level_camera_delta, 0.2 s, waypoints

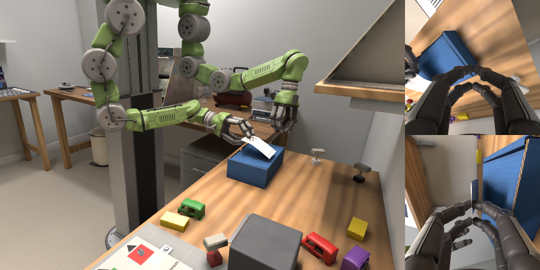R 177 292 796, 83 21 -52, -18 98 11, 0, tips 19 -7 146, 18 5 145, -18 6 145, -18 -6 146. L 313 285 869, -11 98 -18, 91 17 37, 0, tips 19 8 146, 18 -5 146, -18 -7 146, -18 6 146. Base. Camera 1199, 1 34 94, 100 -3 0

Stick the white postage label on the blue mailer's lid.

R500508500t500505498i500494497m500493497r500508497 L494501485500504500500t500498499i500503498m500503499r500497499 B500500500
